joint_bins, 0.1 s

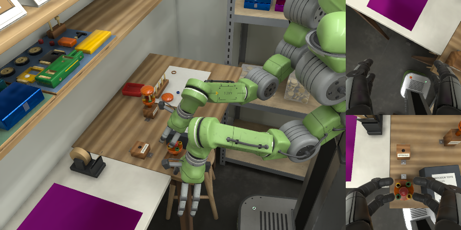R joints -44 6 49 61 115 125 -85, 520 110 141, 42 -8 -91, -19 -98 0, 37, tips 18 -26 131, 18 26 131, -18 26 131, -18 -26 130. L joints 24 -41 84 77 133 133 -147, 431 343 151, 25 7 -97, 26 -96 0, 126, tips 18 74 147, 18 -74 147, -18 -74 147, -18 74 147. Torso joints 793. Base. Camera 304 907 979, 18 -73 -66, -98 -18 -7

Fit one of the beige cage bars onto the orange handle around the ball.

128 128 131 127 126 132 125 74 128 128 128 128 128 128 128 128 128 128 128 128 128 128 128 128 128 128 128 255 128 128 128 128 128 128 128 128 128 128 128 128 128 128 128 128
